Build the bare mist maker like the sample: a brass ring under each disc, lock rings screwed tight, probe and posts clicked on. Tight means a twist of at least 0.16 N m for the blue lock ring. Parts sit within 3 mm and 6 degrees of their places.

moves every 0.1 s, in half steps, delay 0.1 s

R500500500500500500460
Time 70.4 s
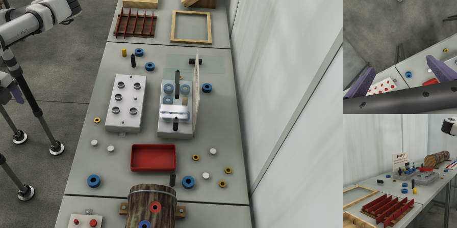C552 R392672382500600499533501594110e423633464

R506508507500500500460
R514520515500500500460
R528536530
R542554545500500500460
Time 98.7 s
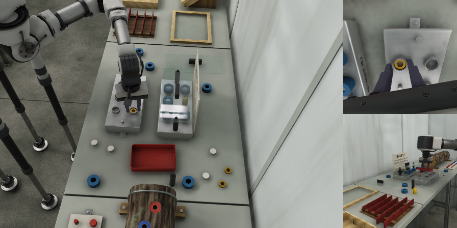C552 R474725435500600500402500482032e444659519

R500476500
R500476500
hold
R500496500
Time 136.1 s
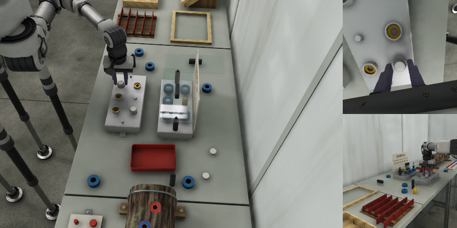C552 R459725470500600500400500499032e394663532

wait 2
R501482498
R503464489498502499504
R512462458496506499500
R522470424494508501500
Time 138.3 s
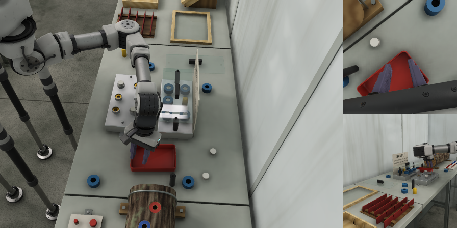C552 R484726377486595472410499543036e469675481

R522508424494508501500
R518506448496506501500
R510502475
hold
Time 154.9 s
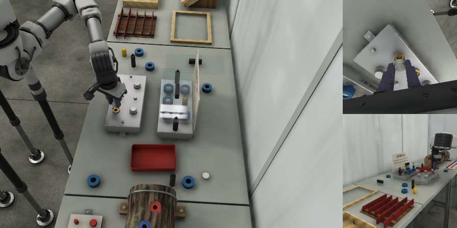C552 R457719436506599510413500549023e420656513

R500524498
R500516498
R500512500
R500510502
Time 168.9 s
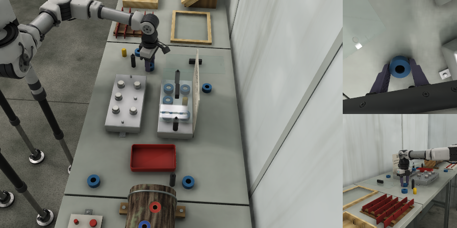C552 R486737508500600500466500406041e398672522

R500500500500500500493
R500500500500500500504
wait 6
R499484496500496500500
R497466486500488500500
R489452464500464500500e495484503
R482444437500440500500e495480503
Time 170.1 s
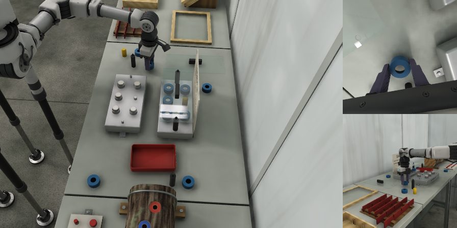C552 R486732506500600500474500404041e398670522

R477442419500420500500e500478502
R476440413500408500500
R475446409500402500500
R475450407500402502500
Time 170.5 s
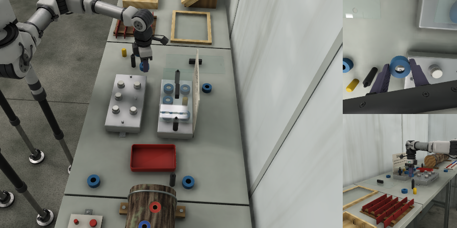C552 R481720489501600500534500406041e397665522

R475466411500412502500
R477486419500426500500
R486510446500448500500
R493526473500468500500
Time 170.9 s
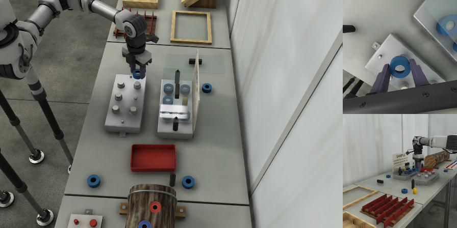C552 R476714471500600501581500442041e401659521

R498522490498484500500
hold
hold
hold
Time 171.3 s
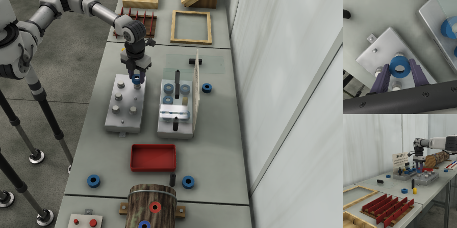C552 R475718469500600500587500451041e402660521

R500514502
R501526504500500498500
R500526502
R499520502
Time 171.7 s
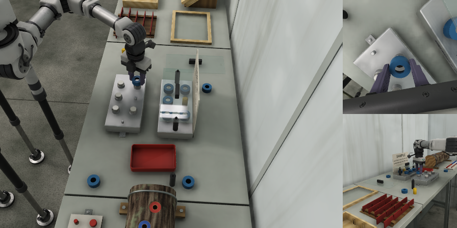C552 R475721469500600499587499451041e402662521

R500514500
R500512500
R500510500
R500508500502504500500
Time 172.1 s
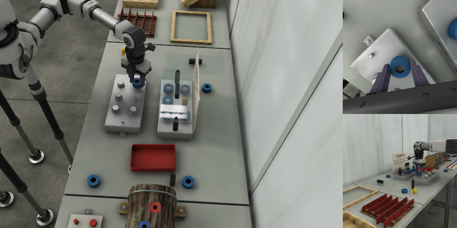C552 R475724469501600499587499451041e402663521

R500506500502526500500
R500506500500552500500
R500506500500578500500e500512500
R500506500500598500500
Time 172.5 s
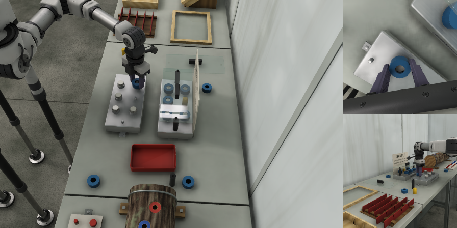C552 R475725469501600500571499430041e402664521

R500504500500606500500
R500504500500608500500
R500504500500610500500
R498504500500610500500
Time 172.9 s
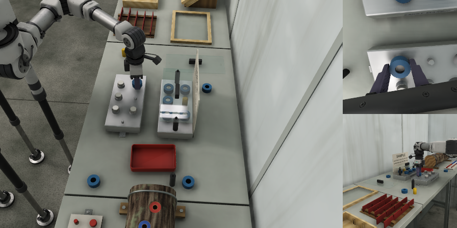C552 R475725469501600500501500400041e402664521

R498504500500608500500e498508500
R499504502500608500500
R499504502500608500500
R499504502500608500500
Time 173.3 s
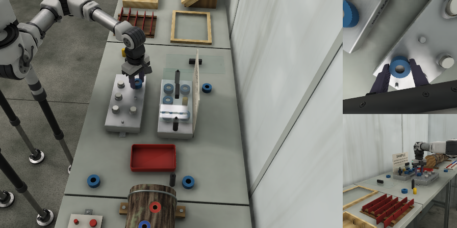C552 R475725469501600500429500430041e402665521

R499504502500608500500
R499504502500610500500
R500504502500610500500e500504500
R500504502500608500500
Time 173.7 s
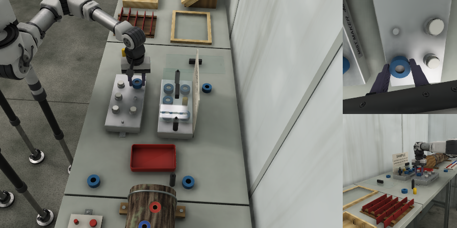C552 R475725469501600500400501503041e402664521

R500504502500608500500
R501504504500608500500
R501504504500608500500e500510500
R501504504500608500500
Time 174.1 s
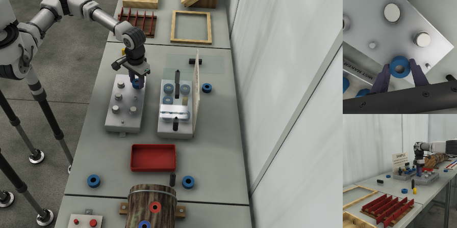C552 R475725469500600500432500574041e402665521

R500504502500610500500
R500504502500610500500
R502504501500608500500
R502504501500600500500
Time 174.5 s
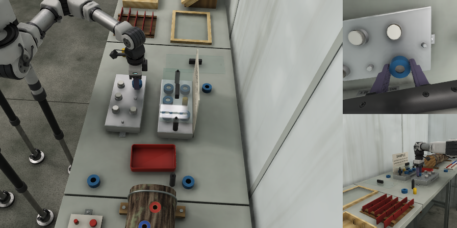C552 R475725469501600500506500600041e402665521

R502504501500564500500
R502502501500524500500
hold
hold
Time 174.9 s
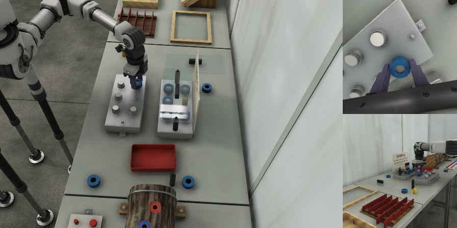C552 R475725469501600500543499590041e402665521

R502502501500502500510
R502502501500502500509
hold
hold
R500502500
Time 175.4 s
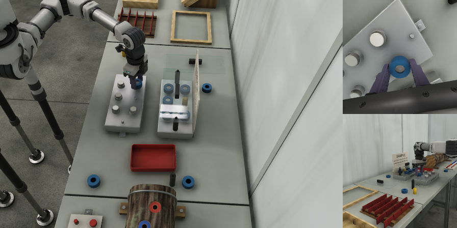C552 R475725469501600500544499590049e402665521

hold
R500498500500482500500
R500496500500452500500
R500496500500426500500e500504500
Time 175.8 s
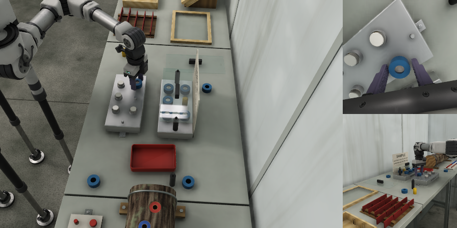C552 R475725469501600500539499592050e402665521

R500498500500406500500
R500500500500394500500
R500500500500390500500
R500502498500390500500e497504503
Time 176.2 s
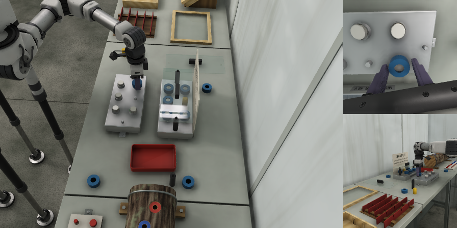C552 R475725469501600500474500597050e402665521

R500500500500390500500
R500500500500390500500
R500502500500390500500
R500500500500390500500
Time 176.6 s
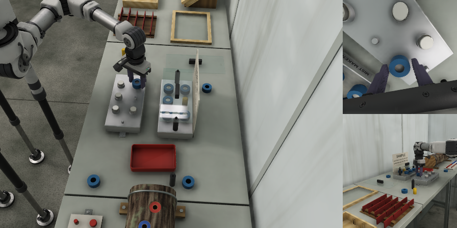C552 R475725469500600500412500547050e402665521

R500500500500390500500
R500500500502390500500e500500500
R500500500502390500500
R500498500500390500500
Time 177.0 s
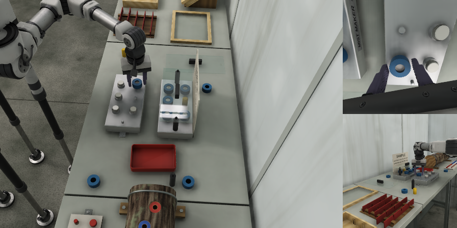C552 R475725469500600500406500467050e402664521

R500498500500390498500
R500502500500390500500e500502500
R500500500500390500500
R500500500500390500500
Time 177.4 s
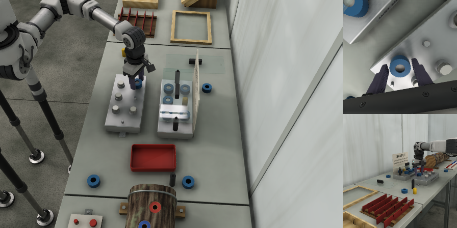C552 R475725469501600500460500408050e402664521

R500500500500390500500e500498500
R500500500500390500500
R500500500502390500500e502500500
R500500500502390500500
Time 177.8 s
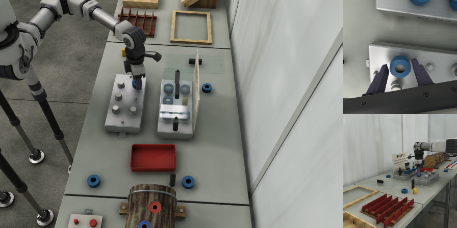C552 R475725469501600500540499408050e402663521

R500500500500390500500
R500500500500404500500
R500500500500428500500
R500500500500458500485
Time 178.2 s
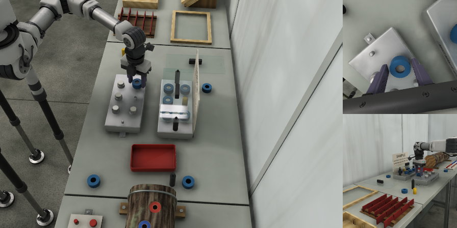C552 R475725469501600500593499464050e402662521

R500500500500482500500
hold
hold
hold
